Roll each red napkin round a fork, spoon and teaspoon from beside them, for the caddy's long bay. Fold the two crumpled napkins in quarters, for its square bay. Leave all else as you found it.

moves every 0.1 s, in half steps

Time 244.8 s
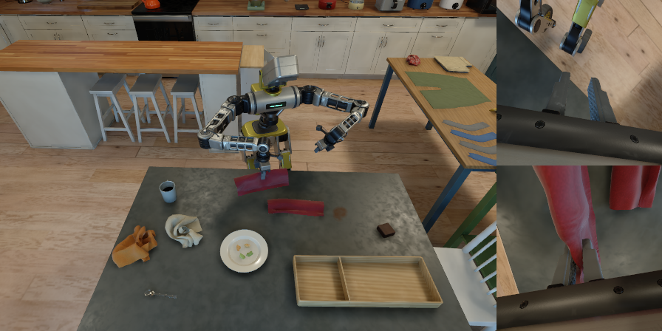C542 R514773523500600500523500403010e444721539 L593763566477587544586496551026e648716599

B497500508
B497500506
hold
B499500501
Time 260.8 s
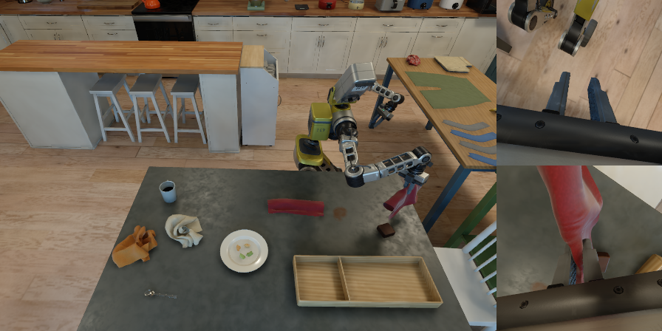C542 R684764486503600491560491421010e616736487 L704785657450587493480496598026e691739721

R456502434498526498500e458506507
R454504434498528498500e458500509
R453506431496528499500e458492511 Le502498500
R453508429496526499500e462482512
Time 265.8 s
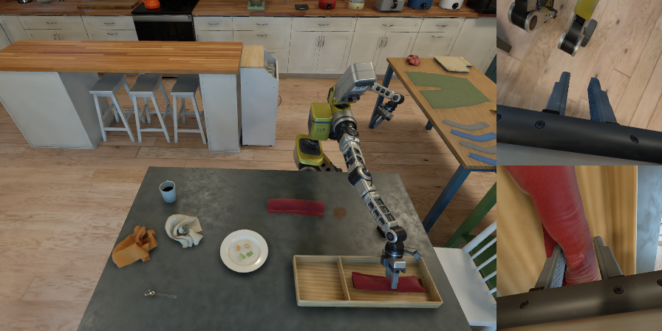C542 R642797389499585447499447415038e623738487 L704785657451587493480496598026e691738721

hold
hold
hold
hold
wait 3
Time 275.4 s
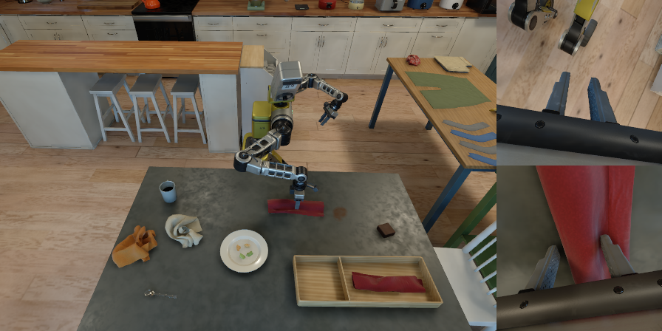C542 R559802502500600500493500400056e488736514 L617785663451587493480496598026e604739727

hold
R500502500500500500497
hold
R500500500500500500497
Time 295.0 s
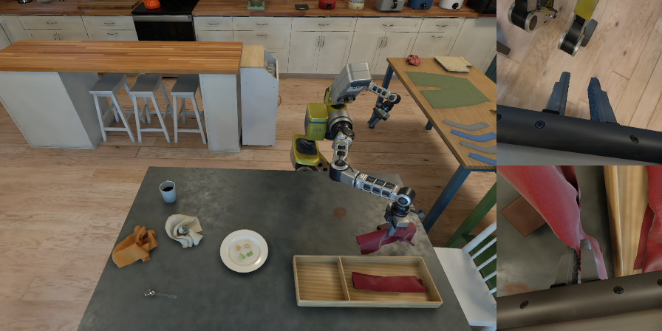C542 R651775437500599490498490401006e599731491 L699785658451587493480496598026e686738722

B503500500
hold
B503500500
B508500500
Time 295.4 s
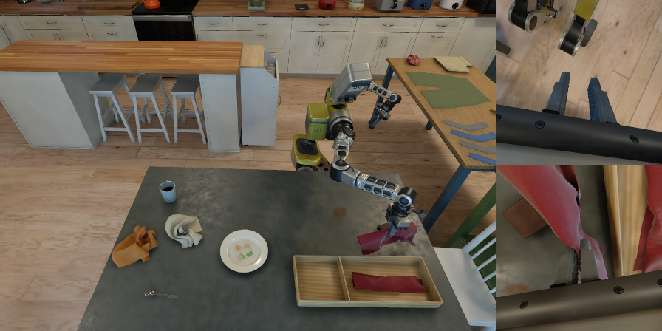C542 R652775437500599490498490401006e600731491 L700785658451587493480496598026e687738721

B511500500
B508500500
hold
hold
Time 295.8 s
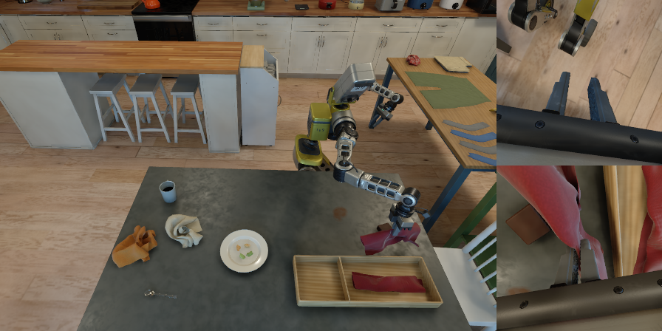C542 R655775436500599490498490401006e603731491 L703785658451587493480496598026e690738721

hold
hold
hold
hold
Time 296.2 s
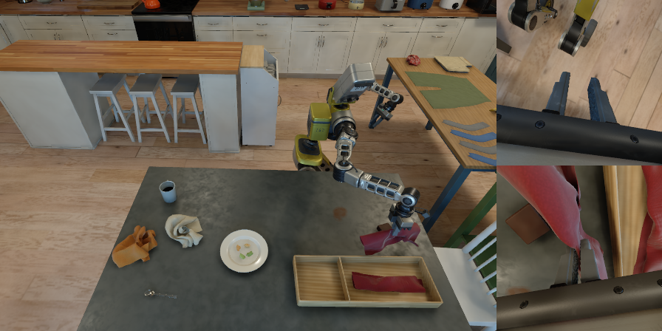C542 R655775436500599490498490401006e603731491 L703785658451587493480496598026e690738721

hold
hold
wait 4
R493498493
R484498485
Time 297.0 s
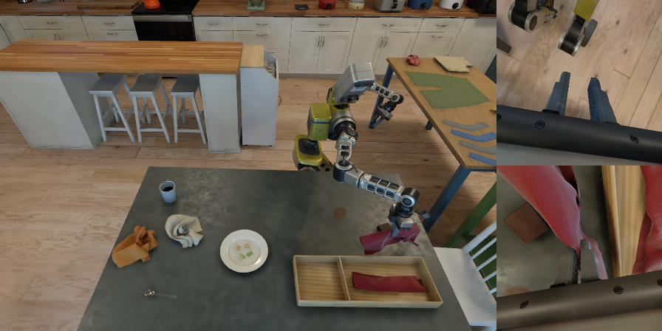C542 R654775435500599490498490401006e603731491 L703785658451587493480496598026e690738721

R477496478500502500500
R472496471498504500500
R471496465496506499500
R472498463496508499500
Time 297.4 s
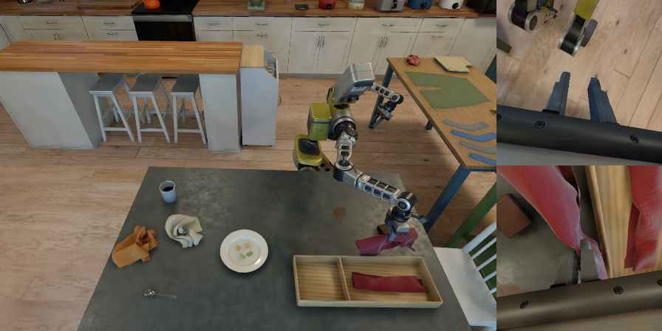C542 R648774429500599489495489401006e603730491 L703785658451587493480496598026e690738721

R476500462496510499500
R478500460496512497500
R482500461496512497500
R485500459494510499500
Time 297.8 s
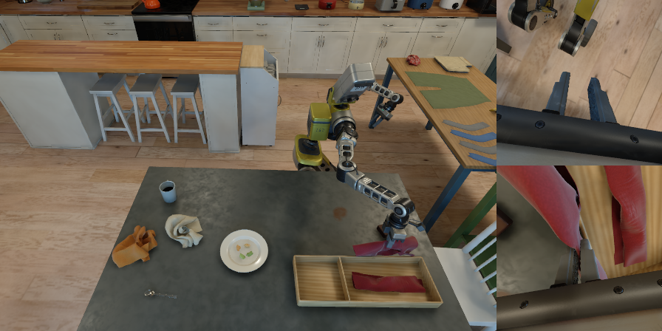C542 R643774420500599486486486402006e607731490 L703785658451587493480496598026e690738721

R487502455494508499500
R489504456496506499500
R494504464498504500500
R498504477
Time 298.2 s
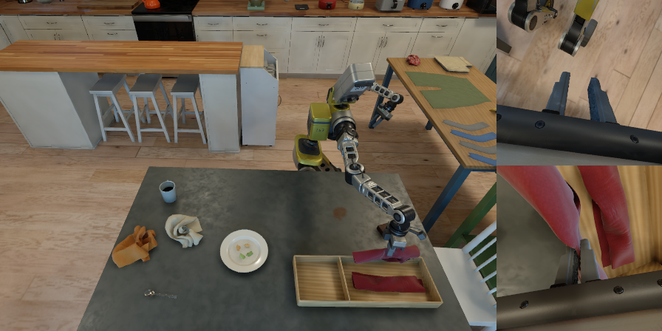C542 R641775412500599484482485403006e616733488 L703785658451587493480496598026e690738721

R498502489
R499500496
hold
hold
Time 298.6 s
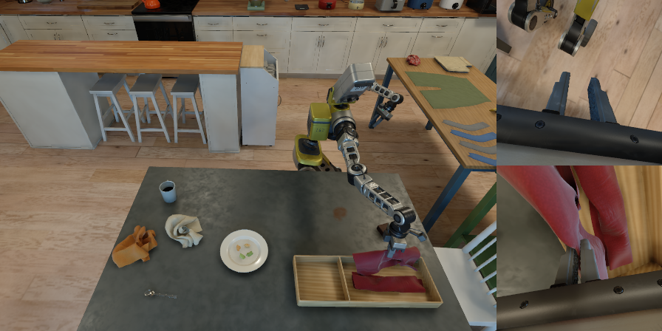C542 R641776411500599484482484403006e619733487 L703785658451587493480496598026e690738721

hold
hold
hold
hold
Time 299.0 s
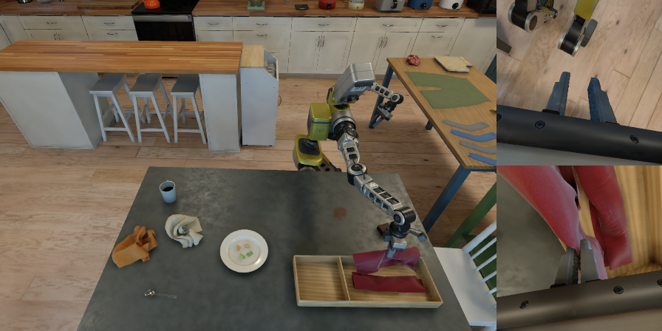C542 R641776411500599484482484403006e619733487 L703785658451587493480496598026e690738721

hold
hold
hold
hold
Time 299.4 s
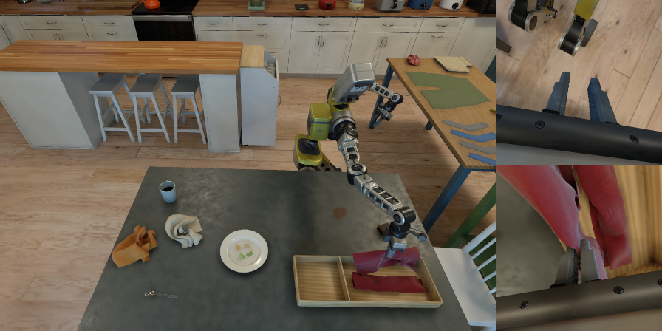C542 R641776411500599484482484403006e619733487 L703785658451587493480496598026e690738721

hold
hold
hold
hold
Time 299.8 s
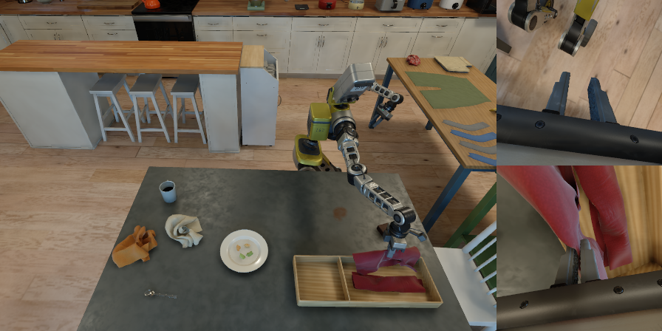C542 R641776411500599484482484403006e619733487 L703785658451587493480496598026e690738721

hold
hold
hold
hold
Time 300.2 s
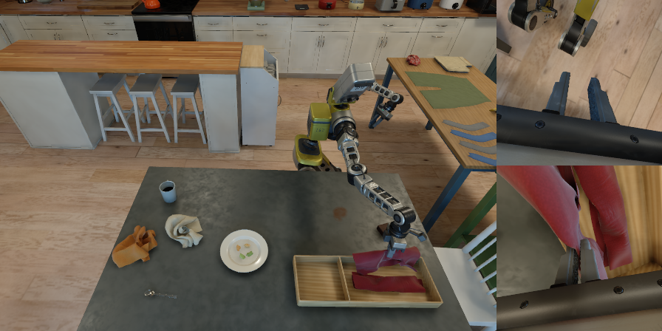C542 R641776411500599484482484403006e619733487 L703785658451587493480496598026e690738721

hold
hold
hold
hold
R500504500500496502500
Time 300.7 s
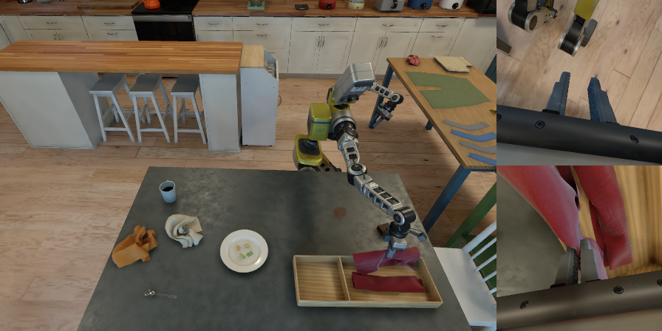C542 R641776411500599484482484403006e619733487 L703785658451587493480496598026e690738721

R500510498500494502500
R501518494498496502500
R501522492
R501524492496498499500
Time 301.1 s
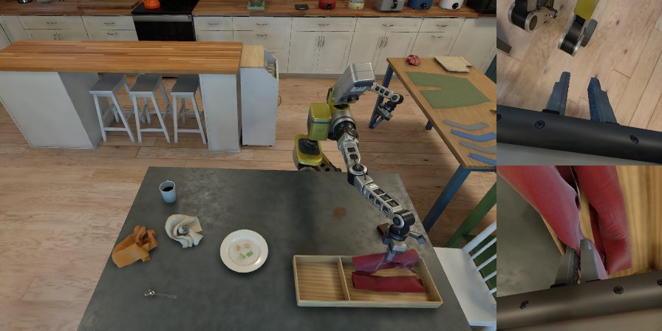C542 R642780409499598483485483403006e619734487 L703785658451587493480496598026e690738721

R501524492494500499500
R499522492494500499500
R501524492494500499500
R500524490494500501500
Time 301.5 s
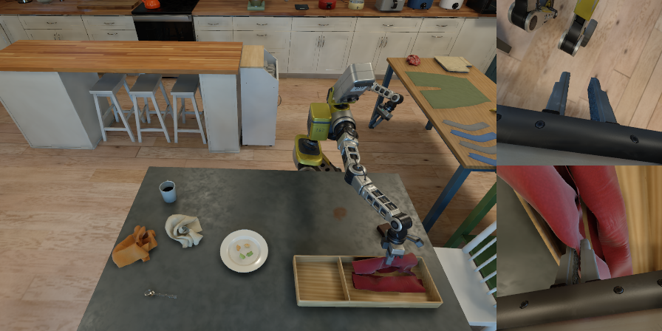C542 R642786407500598478485478404006e617734487 L703785658451587493480496598026e690738721

R500522490492500501500
R500522490492500501500
R500522490492500501500
R500522488492500499500
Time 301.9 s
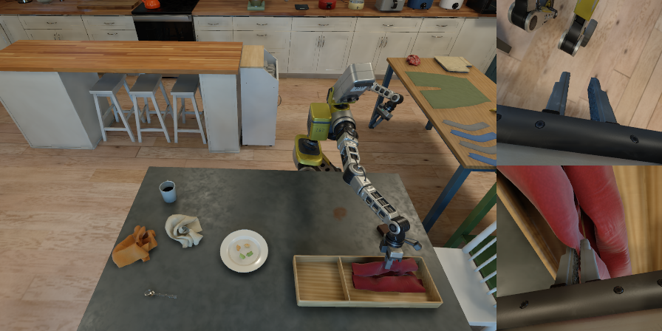C542 R642791405499596472485472405006e616734487 L703785658451587493480496598026e690738721

R498522488492500499500
R498522486490500500500
R500520486492500501500
R500516488494500501504
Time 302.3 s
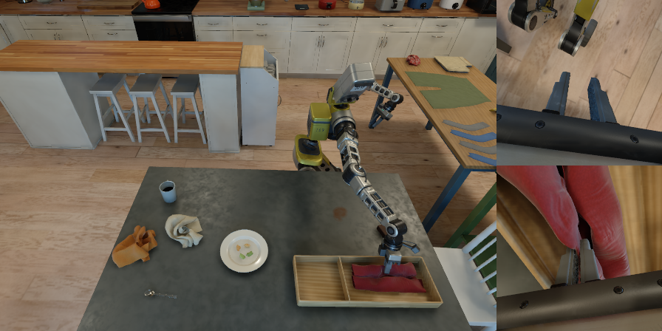C542 R641795402499594466485466407005e616734487 L703785658451587493480496598026e690738721

R499516492496500499500
R501510496
R500506498
hold
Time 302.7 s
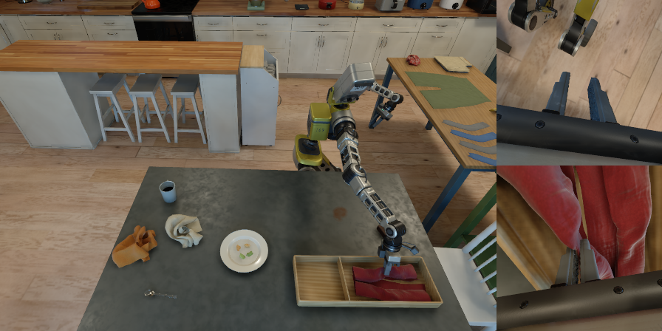C542 R641796401500593464485465408005e616734487 L703785658451587493480496598026e690738721

hold
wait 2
R500500500500500500500
hold
hold
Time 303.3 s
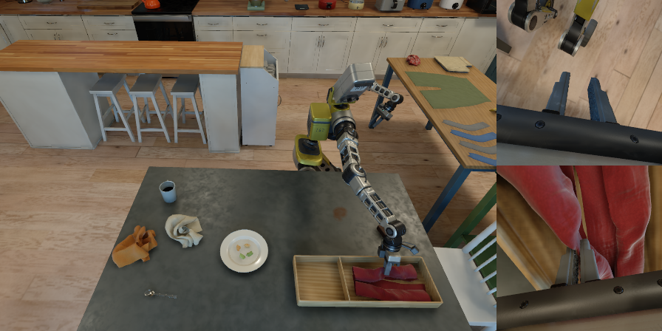C542 R641796401500593464485464408005e616734488 L703785658451587493480496598026e690738721

R500502500
R500500500
hold
hold
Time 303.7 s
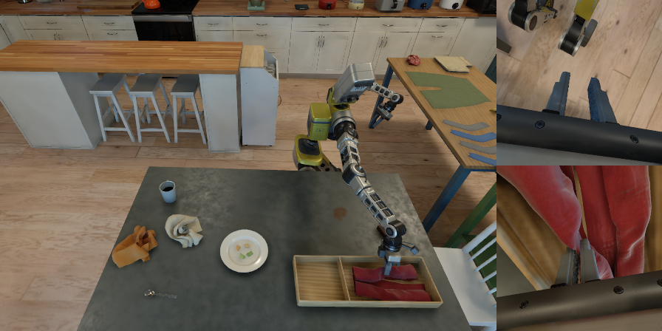C542 R641796401500593464485465408005e616734488 L703785658451587493480496598026e690738721

hold
R500500500500500500525
hold
hold
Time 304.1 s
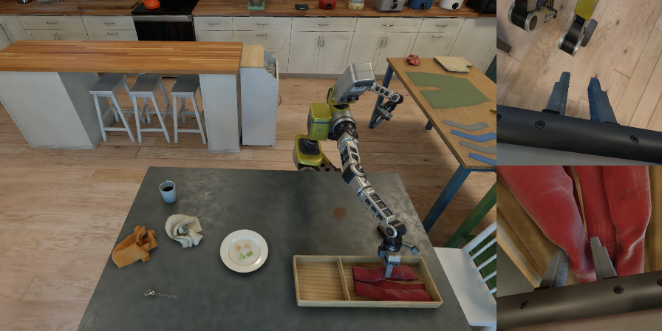C542 R641796401500593464485465408030e616734488 L703785658451587493480496598026e690738721

hold
hold
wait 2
R502498502500496502500
R503494505501490504500
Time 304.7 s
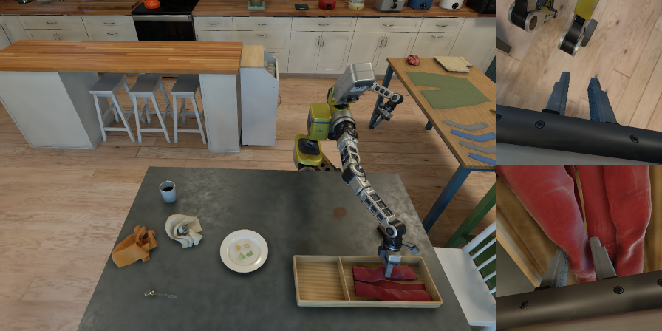C542 R641796401499593464487464407030e615734488 L703785658451587493480496598026e690738721

R503486507501490504500
R503474509
R501466508
R501466508
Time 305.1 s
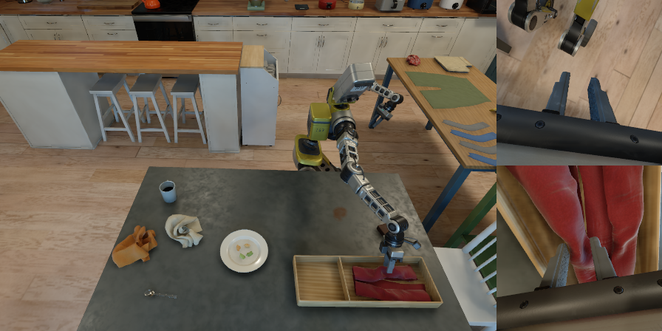C542 R642790403499594465491465407030e613732488 L703785658451587493480496598026e690738721

R503468509
R504468511
R506466511
R505466509498500500500
